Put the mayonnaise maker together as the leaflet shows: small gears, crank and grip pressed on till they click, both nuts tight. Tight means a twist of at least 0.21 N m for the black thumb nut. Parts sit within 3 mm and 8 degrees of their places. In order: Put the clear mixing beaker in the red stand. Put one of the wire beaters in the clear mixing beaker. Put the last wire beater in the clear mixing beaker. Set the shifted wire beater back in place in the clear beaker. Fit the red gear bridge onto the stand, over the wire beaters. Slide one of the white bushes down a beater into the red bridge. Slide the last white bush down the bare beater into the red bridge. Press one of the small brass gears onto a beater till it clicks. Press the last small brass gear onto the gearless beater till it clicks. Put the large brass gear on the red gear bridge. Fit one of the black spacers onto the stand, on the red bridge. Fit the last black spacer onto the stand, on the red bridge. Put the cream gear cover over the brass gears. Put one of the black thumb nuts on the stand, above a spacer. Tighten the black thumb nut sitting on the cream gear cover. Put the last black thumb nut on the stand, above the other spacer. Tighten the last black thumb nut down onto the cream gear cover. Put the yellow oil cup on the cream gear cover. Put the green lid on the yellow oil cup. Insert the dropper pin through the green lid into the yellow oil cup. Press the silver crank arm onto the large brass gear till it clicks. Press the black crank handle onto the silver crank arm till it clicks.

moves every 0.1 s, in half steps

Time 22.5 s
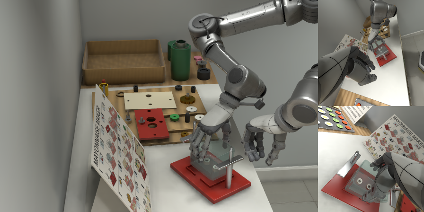C528 R540701549500600500418500443088t510499634i526608636m507600635r489604632e539643650 L563666491500600500560500420014t516465634i525434635m506434635r489434631e659639460

Rt502554493r500493500
Rt502554493
Rt502554493r500501500
R502498501499500502500t502554492r500505500
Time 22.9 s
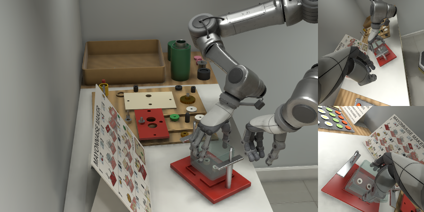C528 R540701549500600500418500443088t510499634i526608636m507600635r489602632e539643651 L563665491500600500560500420014t516465634i525434635m506434635r489434631e659639460

R502500501497502505500t502554492r500504500
R502500501495502506500t502554493r500496500
R501500498495502506500t502554493r500493501
R500500500497502505500t502554493
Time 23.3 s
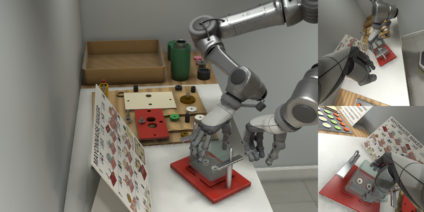C528 R539702548496600497417495445088t510499634i526608636m507600635r489601632e540645651 L563665491500600499560500420014t516465634i525434635m506434635r489434631e659639460

R502500501t502554493i497470503r500504500
Rt502554493r500503499
Rt502554493r500497500
Rt501554493r500493500
R502498501500500496500t501554493r501500500
